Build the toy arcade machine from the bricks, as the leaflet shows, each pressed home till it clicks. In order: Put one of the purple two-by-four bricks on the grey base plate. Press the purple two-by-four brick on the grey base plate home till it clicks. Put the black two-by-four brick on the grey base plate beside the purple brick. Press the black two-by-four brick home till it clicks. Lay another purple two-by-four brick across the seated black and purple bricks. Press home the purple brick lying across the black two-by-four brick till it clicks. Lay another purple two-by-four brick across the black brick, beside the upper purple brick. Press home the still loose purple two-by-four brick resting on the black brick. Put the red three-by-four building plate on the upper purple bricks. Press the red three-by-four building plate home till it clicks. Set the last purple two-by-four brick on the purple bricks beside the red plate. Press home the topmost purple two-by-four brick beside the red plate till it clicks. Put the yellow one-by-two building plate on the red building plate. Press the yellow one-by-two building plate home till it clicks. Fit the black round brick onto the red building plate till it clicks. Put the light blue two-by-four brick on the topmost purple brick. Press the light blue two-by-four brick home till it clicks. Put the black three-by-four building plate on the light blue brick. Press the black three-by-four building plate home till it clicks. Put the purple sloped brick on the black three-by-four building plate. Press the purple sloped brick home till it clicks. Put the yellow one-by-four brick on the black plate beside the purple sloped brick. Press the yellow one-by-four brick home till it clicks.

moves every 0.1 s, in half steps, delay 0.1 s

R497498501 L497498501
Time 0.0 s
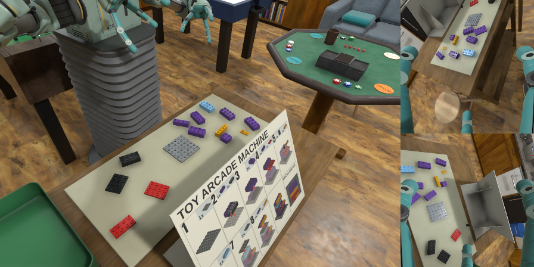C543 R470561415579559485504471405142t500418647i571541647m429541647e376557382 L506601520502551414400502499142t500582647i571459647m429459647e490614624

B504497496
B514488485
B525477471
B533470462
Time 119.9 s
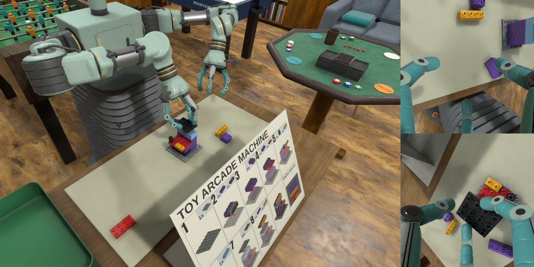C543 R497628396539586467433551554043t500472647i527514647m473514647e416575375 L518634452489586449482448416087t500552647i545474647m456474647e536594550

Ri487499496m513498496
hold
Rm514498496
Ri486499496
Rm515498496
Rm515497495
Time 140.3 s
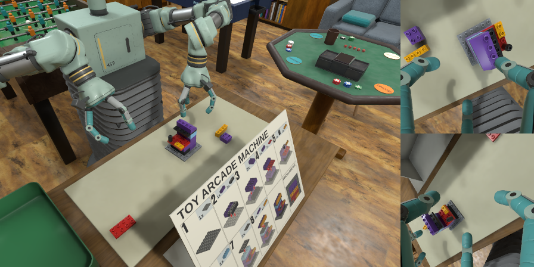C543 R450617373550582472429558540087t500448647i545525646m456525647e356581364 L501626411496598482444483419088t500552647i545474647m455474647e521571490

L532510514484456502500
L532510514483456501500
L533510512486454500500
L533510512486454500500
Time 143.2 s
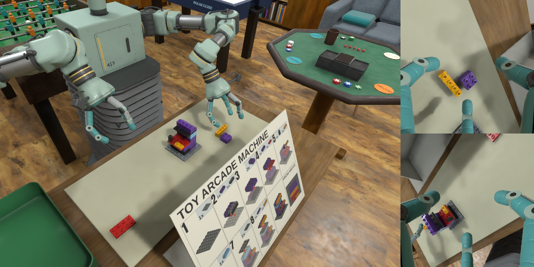C543 R450617373550582472429558540087t500448647i545525646m456525647e356581364 L533644418545582465565443450088t500552647i545474647m455474647e532589504

L486548486t500496500i496502500m504502500
L492540494t500495500
L496528499t500495500i496503500m504502500
L499518502t500495500i496503500m504502500
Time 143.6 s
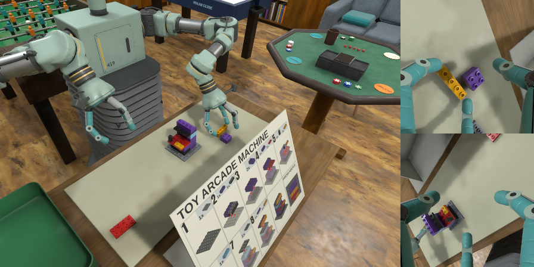C543 R450617373550582472429558540087t500448647i545525646m456525647e356581364 L532651416545582465565443450080t500548647i542476647m458476647e532593502

L501510503t500498500i497502500
L501504503t500495499i494503499m507504499
Lt500498500i498501500m502501500
Lt500496499i494503499m505503499
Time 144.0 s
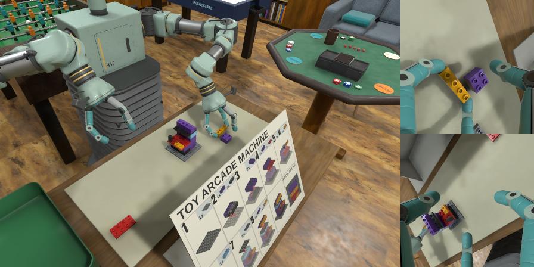C543 R450617373550582472429558540087t500448647i545525646m456525647e356581364 L532654416545582465565443450071t500543646i538478646m462478646e532595501

Lt500501500i499500500m501500500
Li499499500
hold
L499494502m502499500
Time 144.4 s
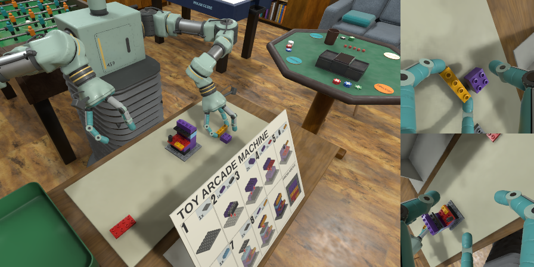C543 R450617373550582472429558540087t500448647i545525646m456525647e356581364 L532654416545582465565443450072t500543646i539479646m461479646e532595501

L499484502
L499456502501504498500
L499428504501508498500i498500500
L499418504500520500500m502500500
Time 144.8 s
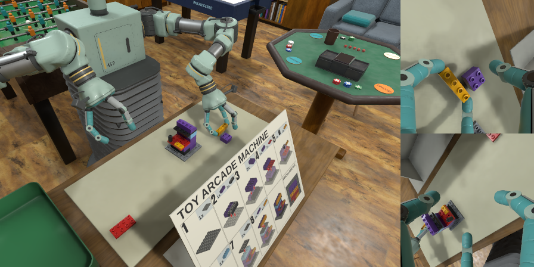C543 R450617373550582472429558540087t500448647i545525646m456525647e356581364 L532648416545582464564442449072t500544646i539478647m461478646e532592502

L501422506500532500500i497500500
L501430506500542500500m503500500
L499432502500546500500
L491438499499546502500m503501500
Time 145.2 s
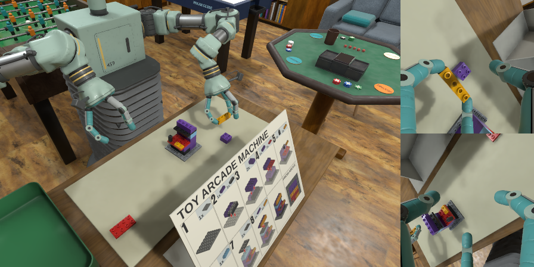C543 R450617373550582472429558540087t500448647i545525646m456525647e356581364 L531635416536582456551443436072t500544646i539478647m462477647e533586509

L483440493499546502500
L468450486499546502500i497501500m503501500
L460462481500546500500
L452472475498546499500i496501500
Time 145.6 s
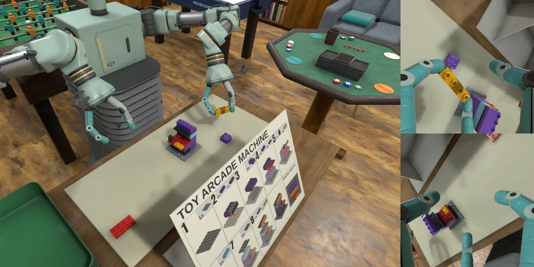C543 R450617373550582472429558540087t500448647i545525646m456525647e356581364 L526626413522582447531443424072t500544646i539478647m462478647e534584512

L448480473498548499500
L446484474500548500500m504501500
L447486475500546500500
L446486474499546502500
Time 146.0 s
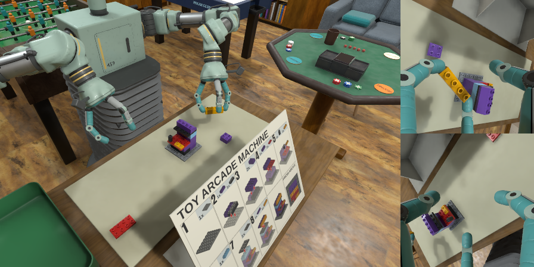C543 R450617373550582472429558540087t500448647i545525646m456525647e356581364 L518624409508582443511443419072t500544646i538478647m462478647e533584510

L447486472499546502500
L447486472499546502500m504501499
L447486472500546500500i496501499
L447486472500546500500
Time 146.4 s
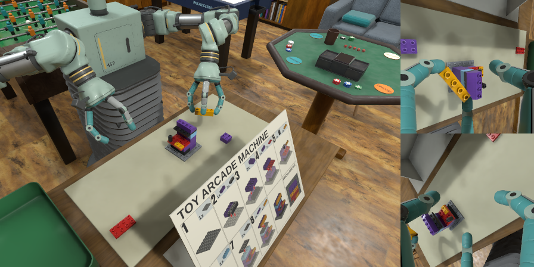C543 R450617373550582472429558540087t500448647i545525646m456525647e356581364 L507622403490582444485443419072t500544646i538478647m462478647e531585503

L447486472500546500500
L447486472497546501500
L446486474497546501500
L446490474500546500500i495501499
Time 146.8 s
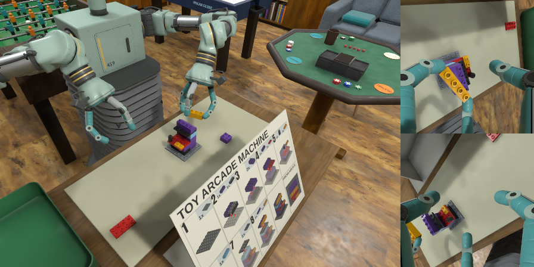C543 R450617373550582472429558540087t500448647i545525646m456525647e356581364 L497620397474582448463442427071t500544646i538478647m462478647e528585495

L448496473500544500500m505501499
L459514478500532500500
L473530487500520500500i496501500
L488530497m505501500
